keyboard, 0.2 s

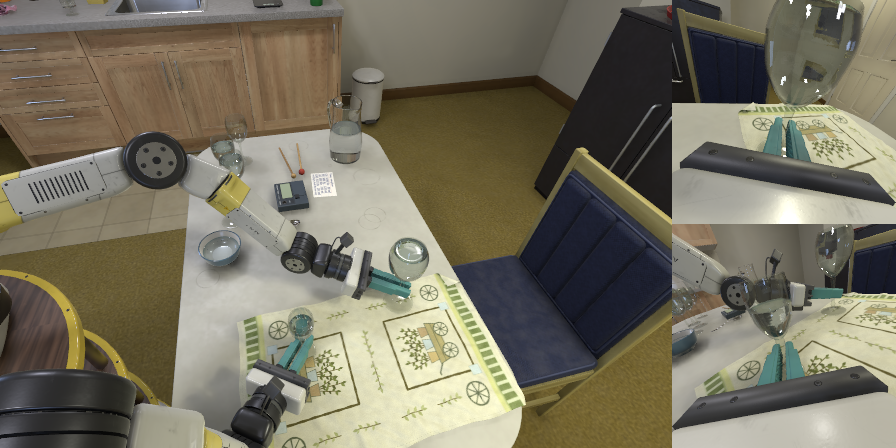R -57 713 361, 35 26 90, 93 0 -36, 9. L 171 699 485, 94 26 -20, -21 0 -98, 9. Camera 752, 1 71 71, 100 -1 0

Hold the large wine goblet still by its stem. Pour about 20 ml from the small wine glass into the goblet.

R> a1 r13 s2 x3 L> x2
